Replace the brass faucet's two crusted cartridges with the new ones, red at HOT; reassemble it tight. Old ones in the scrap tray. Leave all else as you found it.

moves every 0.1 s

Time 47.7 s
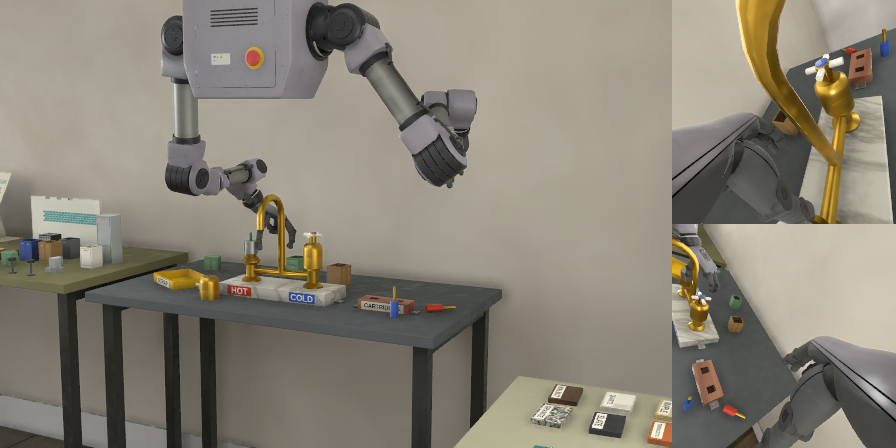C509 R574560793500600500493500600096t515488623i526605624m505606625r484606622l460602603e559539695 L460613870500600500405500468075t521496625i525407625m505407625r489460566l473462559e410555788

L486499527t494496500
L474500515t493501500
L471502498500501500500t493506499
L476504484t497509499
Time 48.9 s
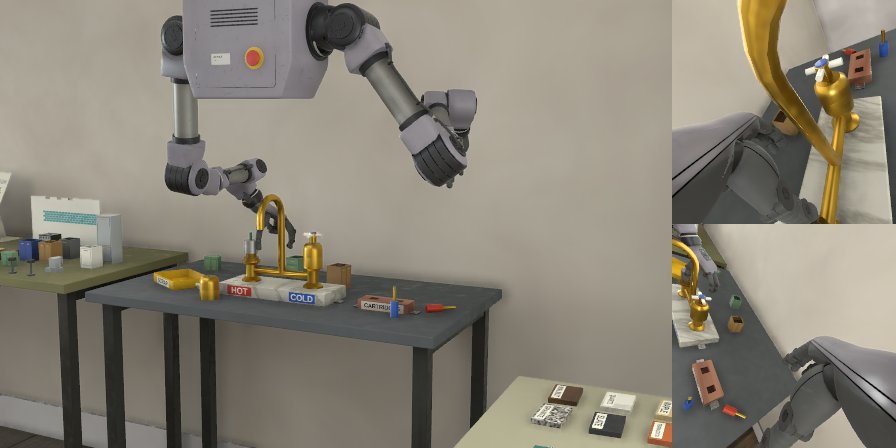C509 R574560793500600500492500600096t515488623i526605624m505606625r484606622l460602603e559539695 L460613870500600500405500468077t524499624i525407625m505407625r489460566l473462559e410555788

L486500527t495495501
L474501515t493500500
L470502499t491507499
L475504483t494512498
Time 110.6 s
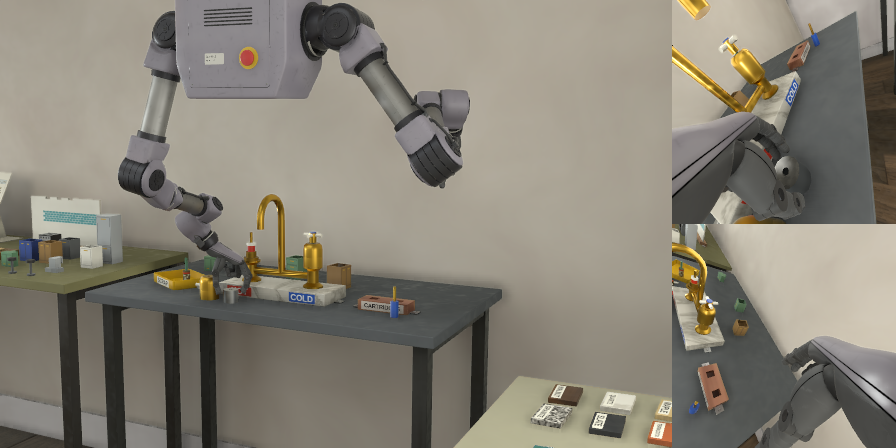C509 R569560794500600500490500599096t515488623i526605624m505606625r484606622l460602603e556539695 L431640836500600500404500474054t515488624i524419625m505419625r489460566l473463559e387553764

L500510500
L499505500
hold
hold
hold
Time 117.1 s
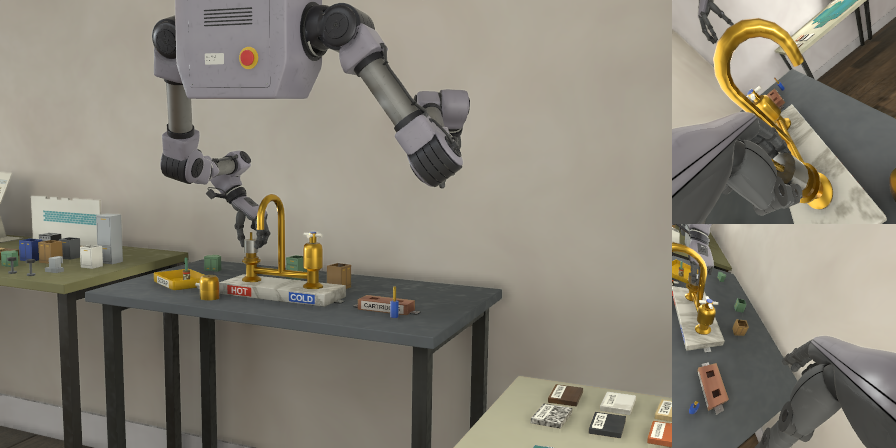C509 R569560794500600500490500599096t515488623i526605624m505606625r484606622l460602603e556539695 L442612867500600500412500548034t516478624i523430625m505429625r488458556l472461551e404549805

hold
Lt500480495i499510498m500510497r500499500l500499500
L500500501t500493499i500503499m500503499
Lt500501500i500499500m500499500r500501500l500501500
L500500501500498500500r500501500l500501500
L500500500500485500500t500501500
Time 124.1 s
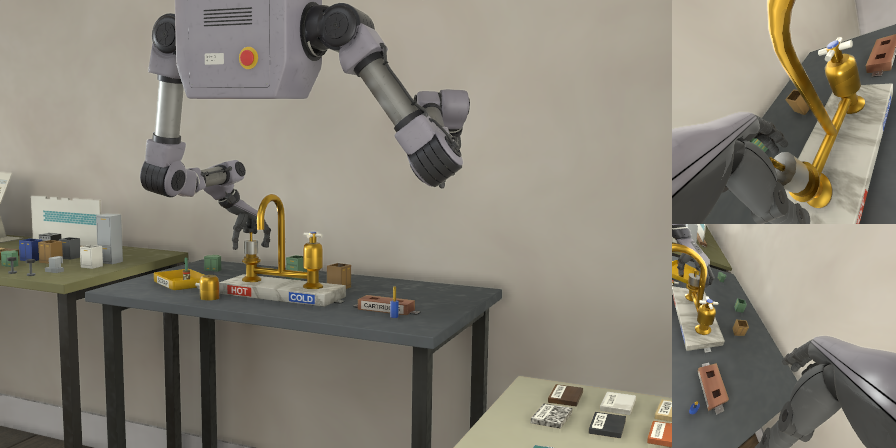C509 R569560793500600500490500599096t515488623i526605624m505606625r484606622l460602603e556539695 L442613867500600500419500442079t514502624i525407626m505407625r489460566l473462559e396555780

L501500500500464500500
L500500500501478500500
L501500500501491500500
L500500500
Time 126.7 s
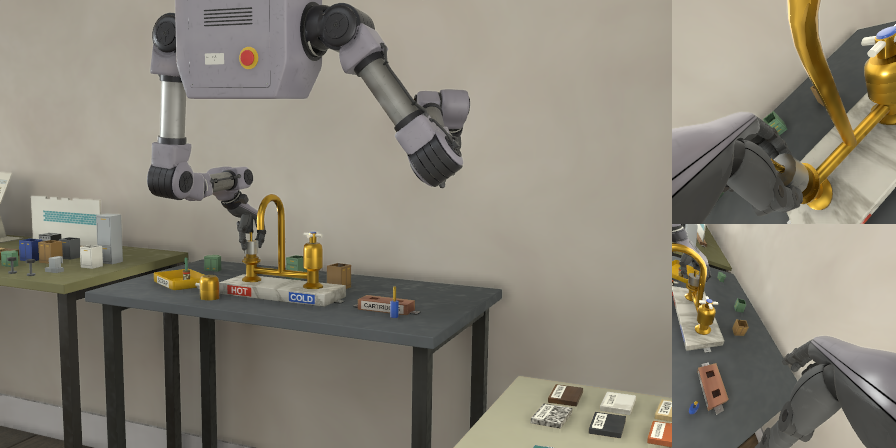C509 R569560794500600500490500599096t515488623i526605624m505606625r484606622l460602603e556539695 L442613867500600500438500422038t515481625i523429626m505428626r489460566l473462559e402556772

Lt501483497i499511498m500510497r500499499l500500499
Lt503467489i498520494m500518493r500500497l500500498
Lt505455481i498526491m500524490l500500497
Lr500500497
Lt505456481i498526491m500524490r500500497l500500498
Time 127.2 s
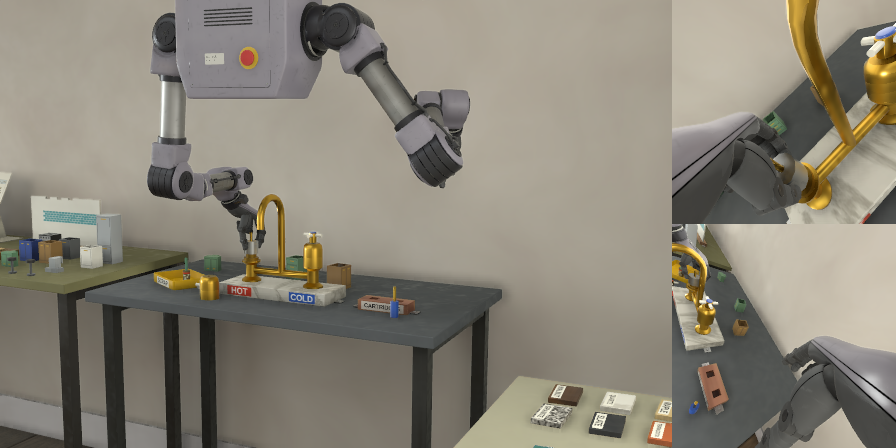C509 R569560794500600500490500599096t515488623i526605624m505606625r484606622l460602603e556539695 L442613867500600500438500422033t515478624i522431625m505430625r489460562l473462556e402556772

L500500500500511501500l500500498
L500500500500531501500r500500497l500500498
L499500500500545500500
L499500500499549500500t506455480r500499497l500499498
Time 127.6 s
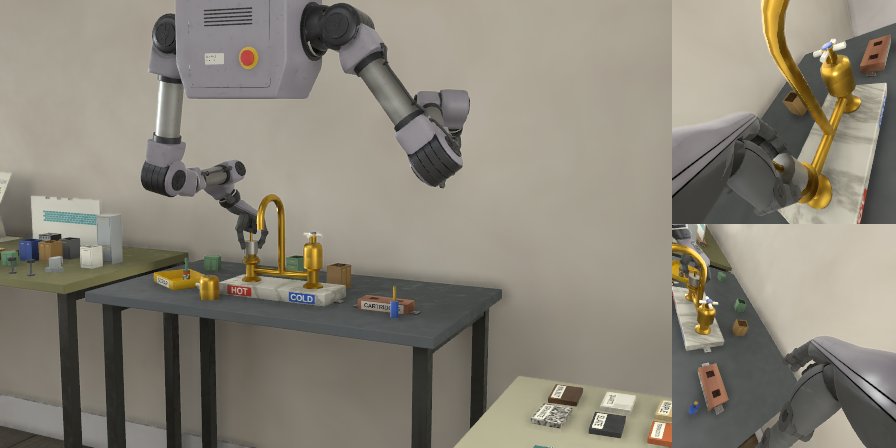C509 R569560794500600500490500599096t515488623i526605624m505606625r484606622l460602603e557539695 L442613866499600500409500460033t515478625i522431625m505430625r489460559l473462554e396555781

L499500501499538499500
L499499501500519499500
Lr500499499l500499498
L500500501
hold
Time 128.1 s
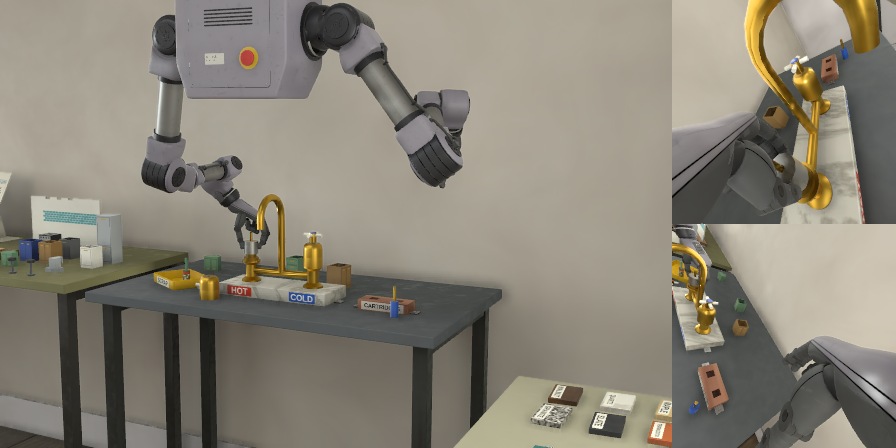C509 R569560794500600500490500599096t515488623i526605624m505606625r484606622l460602603e557539695 L442613867500600500401500484033t515479625i522431626m505430625r488458557l472461551e395553789

L500500501500510500500r500499499l500499499
L500500501500529500500
L500500501500542500500
L500500501500546500500
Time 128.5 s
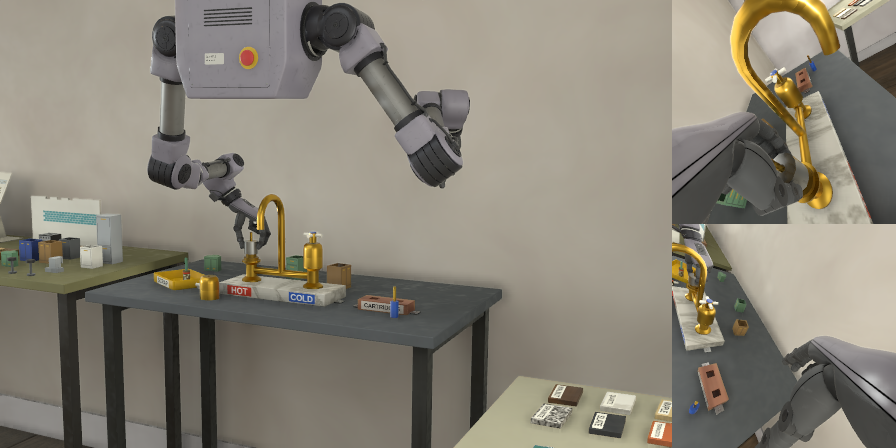C509 R569560794500600500490500599096t515488623i526605624m505606625r484606622l460602603e556539695 L442613867500600500401500512033t517478625i522431626m505431625r488457556l472460550e399551798

L500500500499537500500t502456481
L500499500499519500500
Lt497456480i498527490m500521490
hold
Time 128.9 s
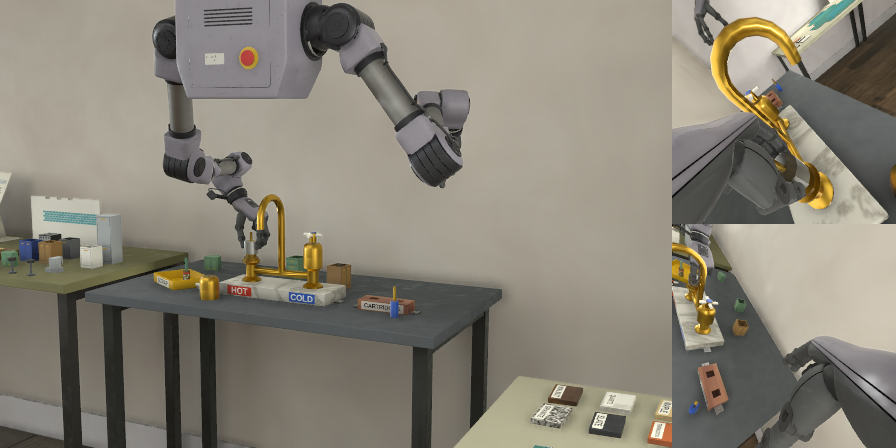C509 R569560794500600500490500599096t515488623i526605624m505606625r484606622l460602603e556539695 L442613867500600500414500550033t520479625i522430626m505432625r488457556l472460550e405548806

hold
Lt498476493i499514496m500511496
Lt501500500i500500501m500501500
Lt501500500i500499500m500499500
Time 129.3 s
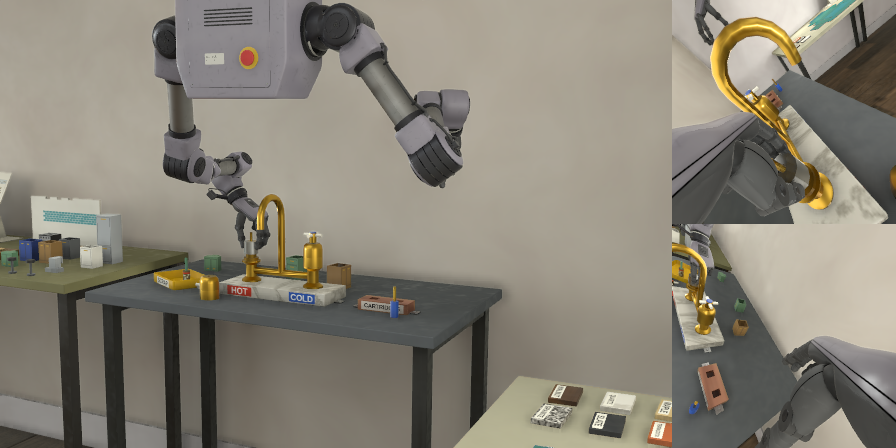C509 R569560794500600500490500599096t515488623i526605624m505606625r484606622l460602603e557539695 L442613867500600500413501550035t519480625i523430626m505431626r488457556l472460550e405548806

Lt501500500
Lt500499500i500500499
Lt500500499i500499500m500500499
Lt500504500i500496500m500496500r500500501
Lt497506499i501492499m500491499r500502505l500501504
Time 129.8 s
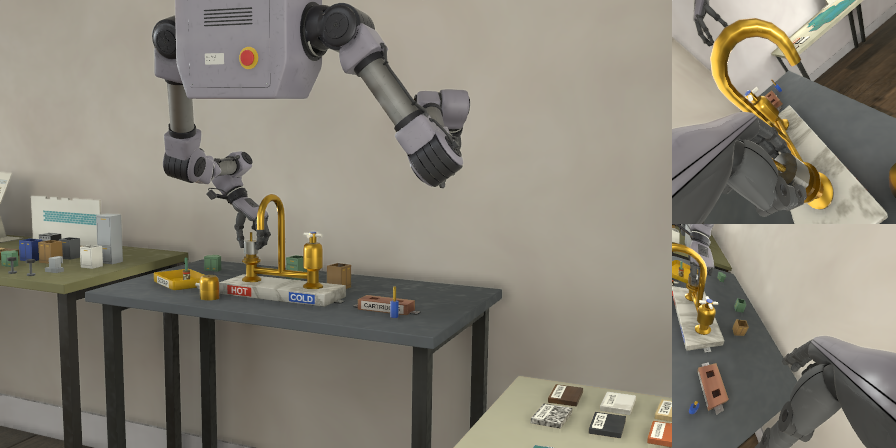C509 R569560794500600500490500599096t515488623i526605624m505606625r484606622l460602603e556539695 L442613867500600500414500551040t520482624i523427626m505428625r488457556l472460550e405548806

Lt496507500i501491500m500489500r500501505l501502506
Lt496503500i500495500m500494500r500501505l501502506
Li500499500m500499500r500501505l500501505
Lt499499500r500501505
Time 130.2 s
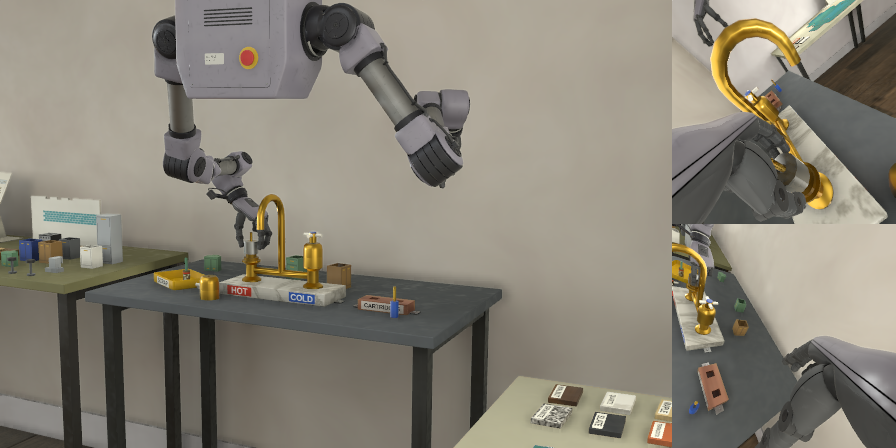C509 R569560794500600500490500599096t515488623i526605624m505606625r484606622l460602603e556539695 L442613867500600500414500551054t516488624i524419626m505419625r489459562l473462557e405548806

L500501500500490500500t499499500l500500502
L500501500500471501500t499499500
L499501499500457501500
L500500499501453500500
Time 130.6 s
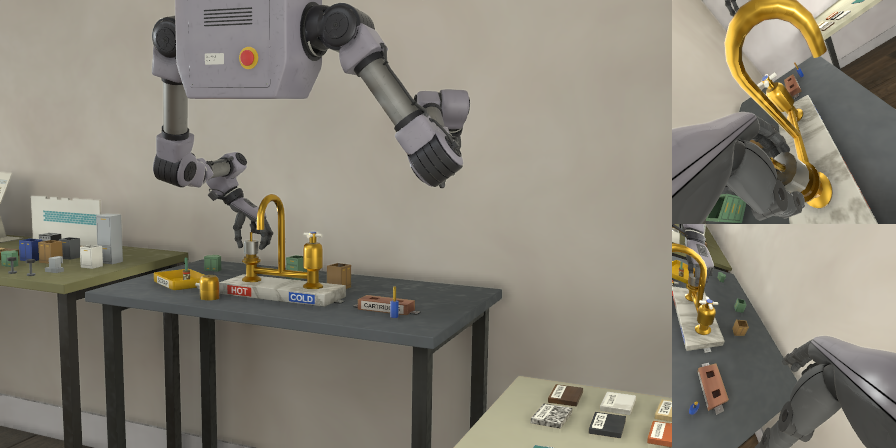C509 R569560794500600500490500599096t515488623i526605624m505606625r484606622l460602603e557539695 L442613867499600499401499516052t515487624i523420625m505420625r489460566l473462559e399551798

L500500500501452499500
L500500500501452499500
L500500499501451500500
L501500499501453500500
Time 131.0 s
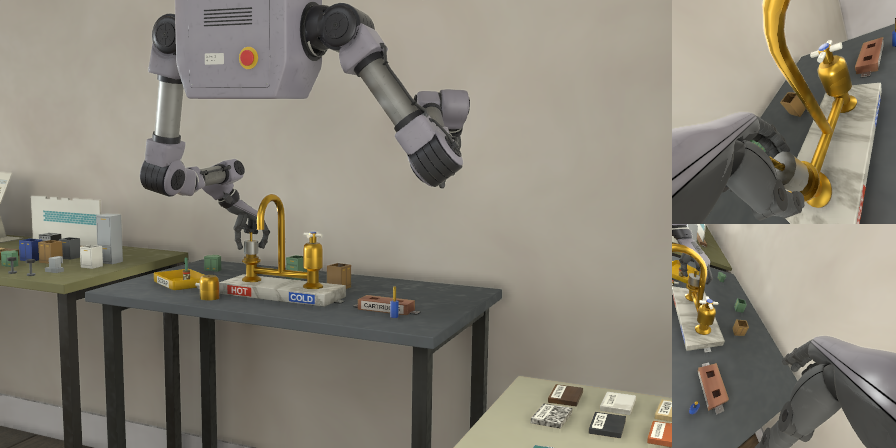C509 R569560794500600500490500599096t515488623i526605624m505606625r484606622l460602603e557539695 L442613867500600499415499447052t515487624i523420625m505420625r489460566l473462559e397555780

L501499500501463500500
L501499500501482500500
hold
hold
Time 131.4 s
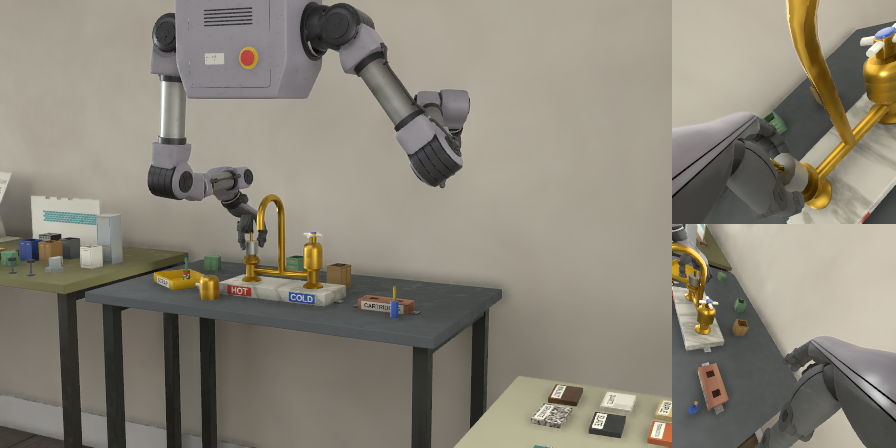C509 R569560794500600500490500599096t515488623i526605624m505606625r484606622l460602603e557539695 L442613867500600500437500422052t515487624i523420625m505420625r489460566l473462559e402556772

L500500500500500500500
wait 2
Lt500497500i500503500m500503500
Lt500495500i500505500m500505500
hold
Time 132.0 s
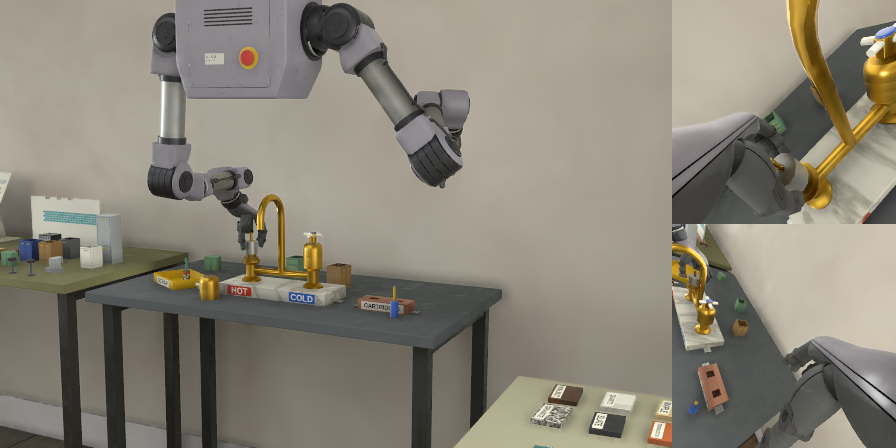C509 R569560794500600500490500599096t515488623i526605624m505606625r484606622l460602603e556539695 L442613867500600500437500422047t515484624i523422625m505423625r489460566l473462559e402556772

Lt500496500i500505500m500505500
Lt500496500i500505500m500505500
Lt500496500i500505500m500505500
Lt500501500i500505500m500505500
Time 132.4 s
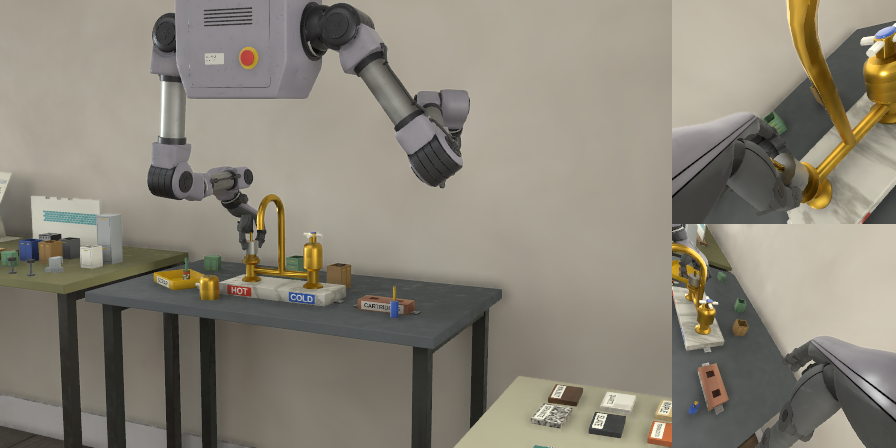C509 R569560794500600500490500599096t515488623i526605624m505606625r484606622l460602603e556539695 L442613867500600500437500422038t515481625i523428626m505429625r489460566l473462559e402556772

Lt501492499i500504499m500503499
Lt502474493i499512497m500510496r500500498l500500498
Lt504458484i498519494m500517492r500500497
L500500500500511500500t505456481i498522493m500520491l500500497
L500500500500530500500t505456481i498524492m500522491r500500497
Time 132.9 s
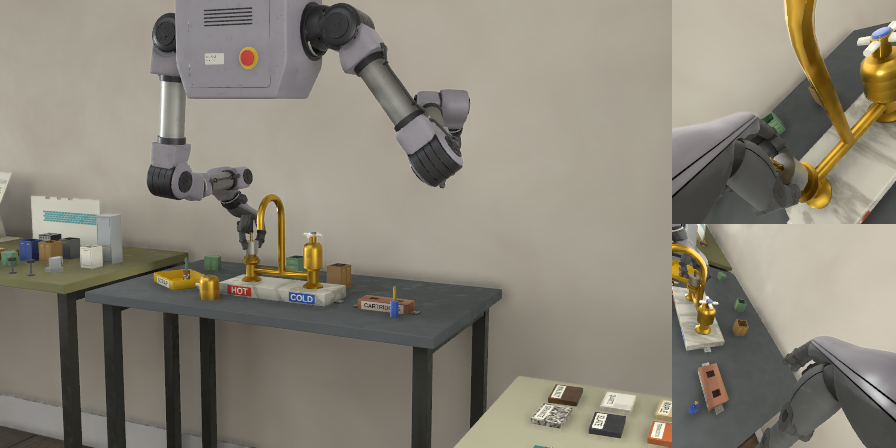C509 R569560794500600500490500599096t515488623i526605624m505606625r484606622l460602603e557539695 L442613867500600500433500426033t515478624i523429625m505430625r489460563l473462557e401556774

L500500500500544500500r500500497l500500498
L501500500500549500500l500500498
L502500498499539499500t496457481i498525492m500519492r500500497l500500498
L500499499499521499500
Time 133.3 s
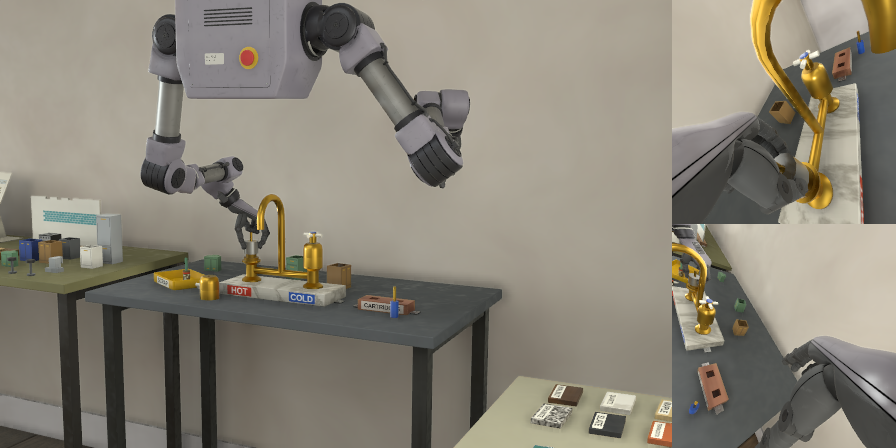C509 R569560794500600500490500599096t515488623i526605624m505606625r484606622l460602603e556539695 L442613867500600500402500478030t525477624i522431625m505431624r489460560l473462554e395553788

Lt491458481i498522493m500520492r500499497l500499498
hold
Lt489458481m500521491l500499498
L499500502501509501500t489458481i499520493r500499499
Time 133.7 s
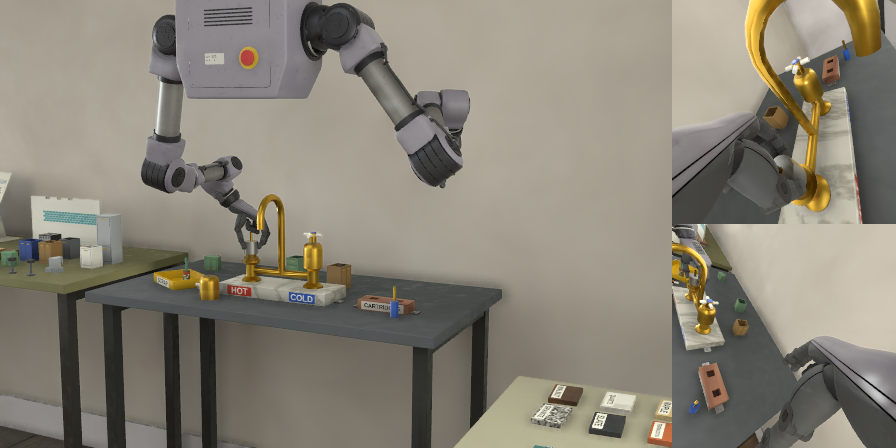C509 R569560793500600500490500599096t515488623i526605624m505606625r484606622l460602603e557539695 L443613865501600499402501483029t522476624i522433625m505430625r488459557l473461552e395553789

L499500505501522501500
L499499506501524500500m500523490r500499499l500499499
L499498508501513500500t499460482i499518494m500522491r500499499
hold
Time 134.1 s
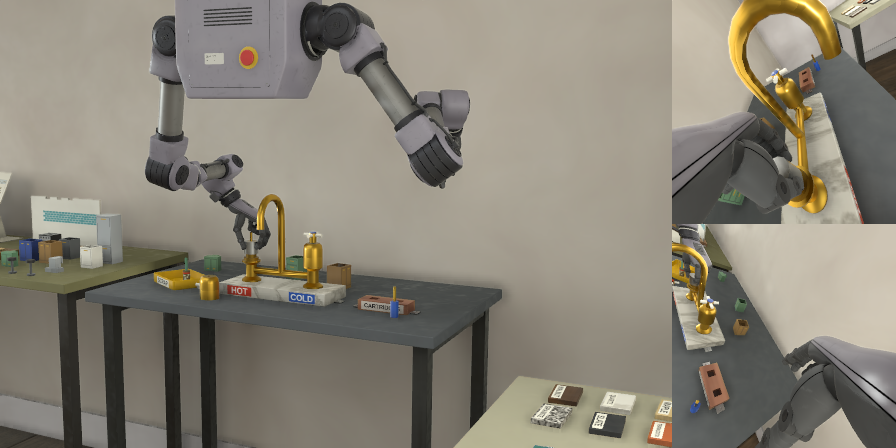C509 R569560793500600500490500599096t515488623i526605624m505606625r484606622l460602603e556539695 L442613864500600499400500507025t522473623i522436624m505430625r488457556l472460551e396552794

hold
hold
L500498506
L500499504
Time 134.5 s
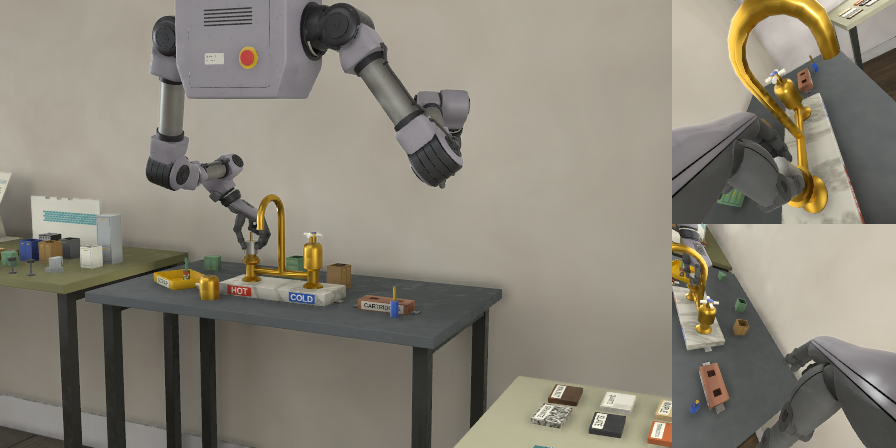C509 R569560793500600500490500599096t515488623i526605624m505606625r484606622l460602603e556539695 L442613864500600499400500508024t523472623i522436624m505430625r488457556l472460551e397552795

L500499504
L500499504501500500500
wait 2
Lt498481494i499508498m500512496
L500498506t500501500i500499500m500501500
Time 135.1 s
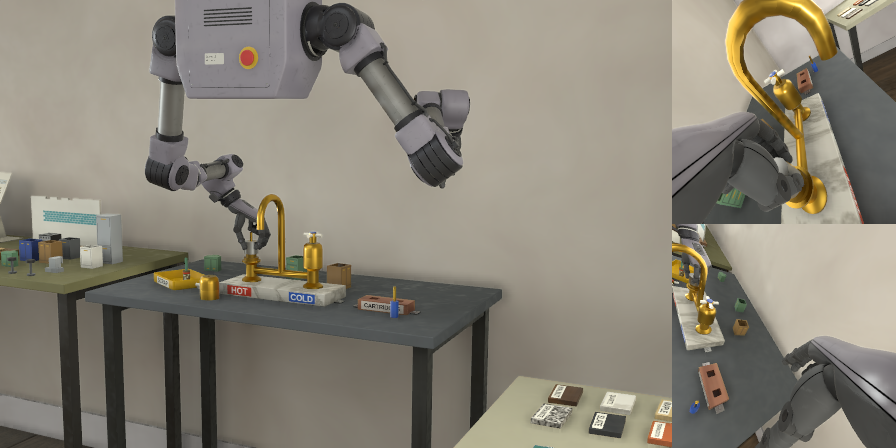C509 R569560793500600500490500599096t515488623i526605624m505606625r484606622l460602603e556539695 L442613864500600499400500508022t524470623i522438624m505430625r488457556l472460551e396552794

Lm500499500
Lt499501500i500499500
Lm500499500
Lt498501500i500499500
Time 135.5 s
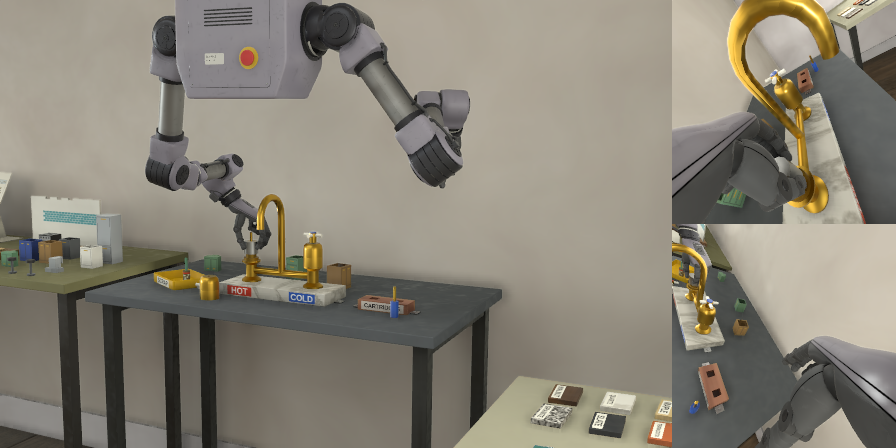C509 R569560793500600500490500599096t515488623i526605624m505606625r484606622l460602603e557539695 L442613864500600499400500509027t526473623i522435624m505427626r488457556l472460551e396552794

Lt497504500i500496500m500496500r500500501
Lt493511500i501490500m500492499r500502505l500501504
Lt490515500i501484500m500489499r500503506
Lt489518500i502484500m500489499r500502507l500501505
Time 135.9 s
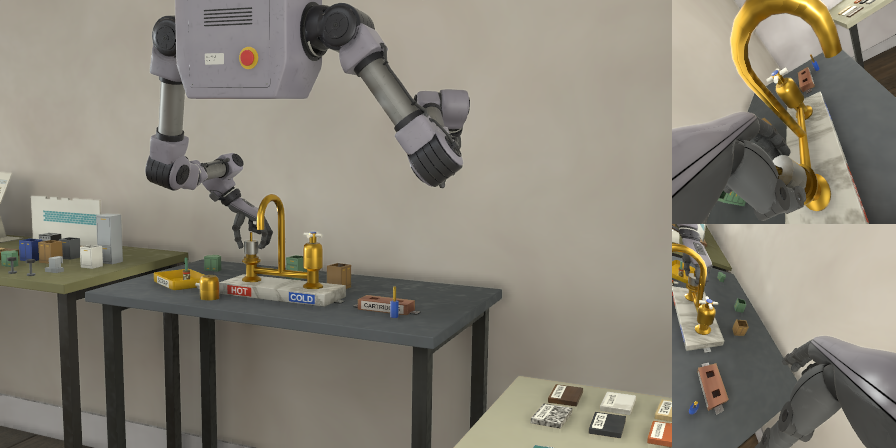C509 R569560794500600500490500599096t515488623i526605624m505606625r484606622l460602603e557539695 L442613866500600500400500508046t519483623i523424625m505420625r488459560l473461554e396552795

Lt495512500i501488500m500490500r500501505l500501504
Lt499507501i501493501r500500504l500501504
Lt501501501i500497501
Lm500500501
L500497500m500501500l500500501
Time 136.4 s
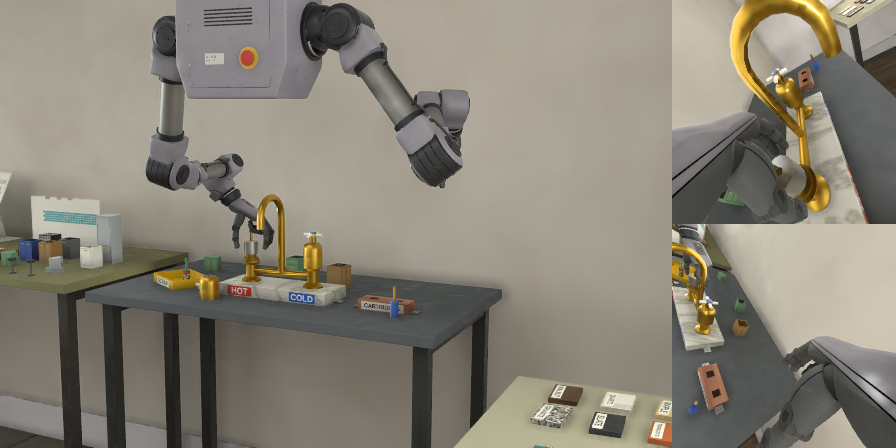C509 R569560794500600500490500599096t515488623i526605624m505606625r484606622l460602603e556539695 L442613865500600500400500508069t515495624i524412626m505410625r489460566l473462559e396552795

L500491500
L500482500
L500471500
L495469497500498500500
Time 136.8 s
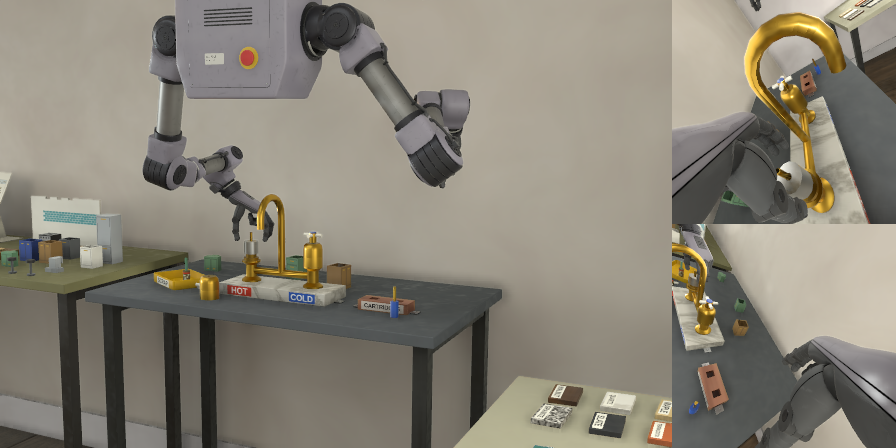C509 R569560794500600500490500599096t515488623i526605624m505606625r484606622l460602603e557539695 L442605865500600500400500508068t515494624i524412626m505411625r489460566l473462559e394552794

L486476492500494500500
L477492485499492500500
L470511480499491500500
L466522477500491500500
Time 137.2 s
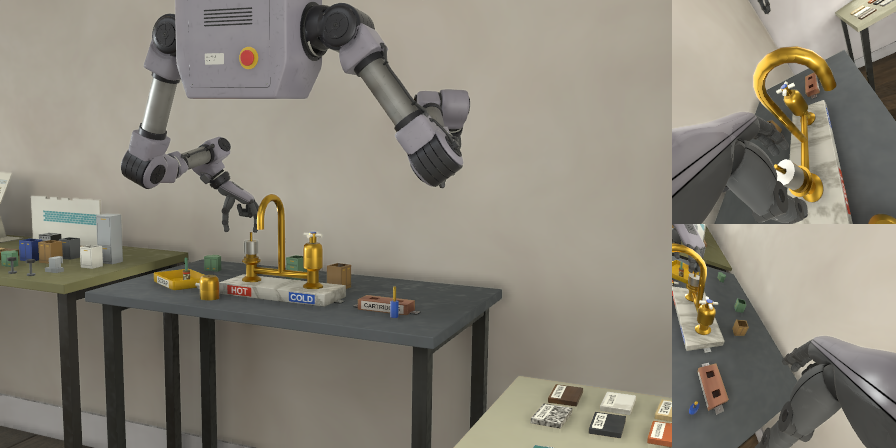C509 R569560794500600500490500599096t515488623i526605624m505606625r484606622l460602603e557539695 L434601860500600500400500498068t515494624i524412626m505411625r489460566l473462559e380549787

L464525476500491500500
L465526478500491500500
L467529480500491500500
L474533483500491499500
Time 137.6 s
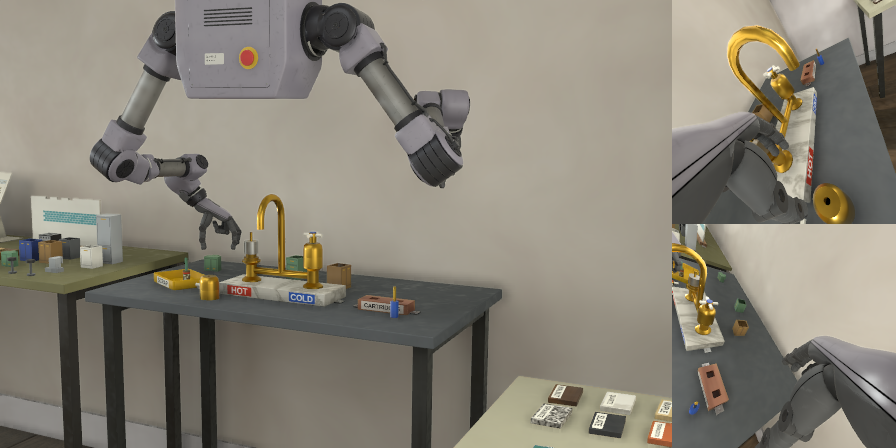C509 R569560794500600500490500599096t515488623i526605624m505606625r484606622l460602603e557539695 L419612850500600500401500484068t515494624i524412626m505411625r489460566l473462559e365544777

L482537488500491500500
L491533493500493500500
L497523498501496500500
L500512500
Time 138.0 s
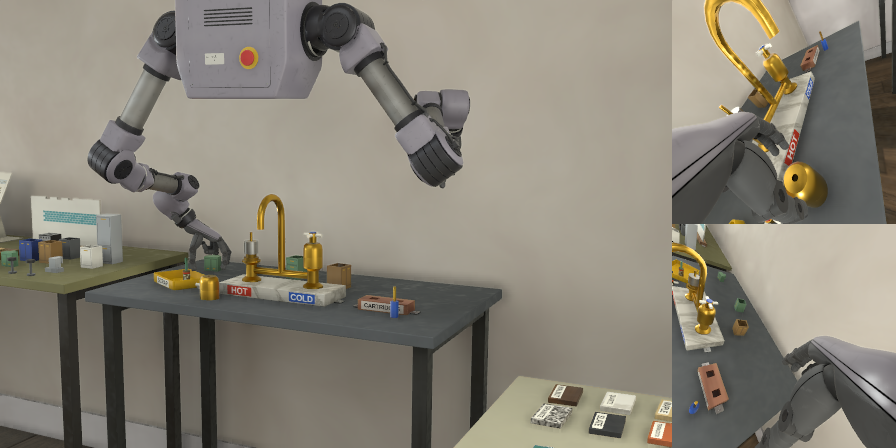C509 R569560794500600500490500599096t515488623i526605624m505606625r484606622l460602603e557539695 L413626846500600500403500474068t515494624i524412626m505411625r489460566l473462559e367545773

L500505500
hold
L500500500
hold
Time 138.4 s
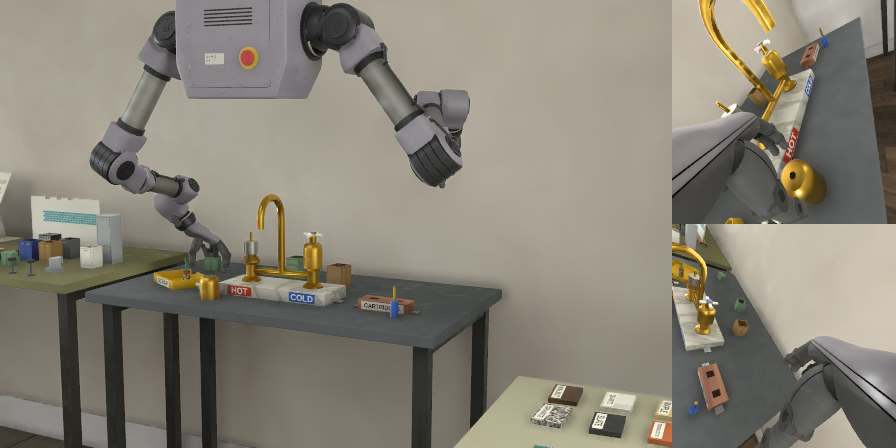C509 R569560794500600500490500599096t515488623i526605624m505606625r484606622l460602603e556539695 L413627847500600500404500474068t515494624i524412626m505411625r489460566l473462559e368546772

L501503501
L501507501
L501512501
L501518500
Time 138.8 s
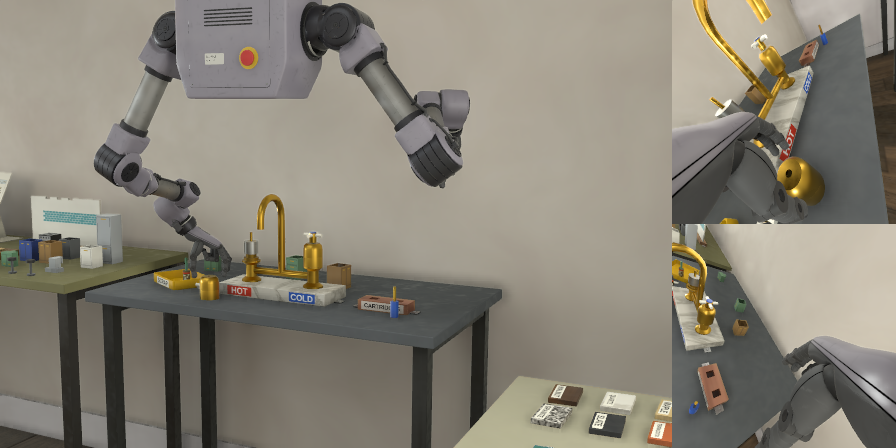C509 R569560794500600500490500599096t515488623i526605624m505606625r484606622l460602603e556539695 L414631847500600500404500474068t515494624i524412626m505411625r489460566l473462559e370547773

L501518501
L500515500
L499509500
hold
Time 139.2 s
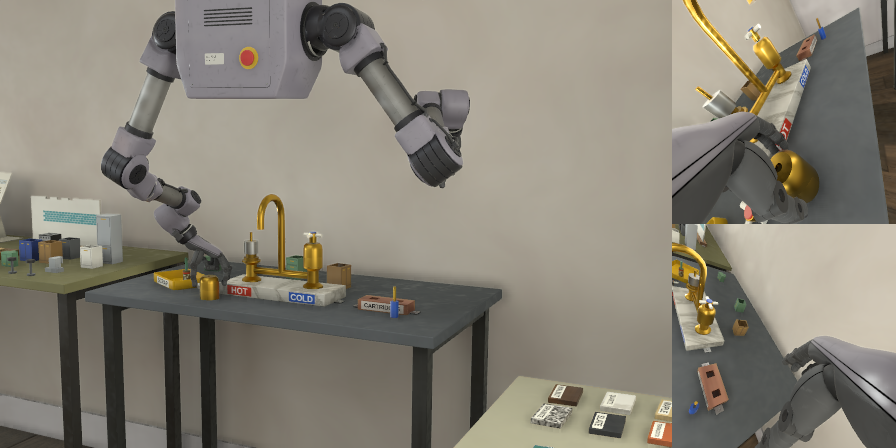C509 R569560794500600500490500599096t515488623i526605624m505606625r484606622l460602603e556539695 L414637847500600500404500474068t515494624i524412626m505411625r489460566l473462559e374549775

L500501500
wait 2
Lt500497500i500502500m500504500
Lt500496500i500504500m500505500
Lt500496500m500505500
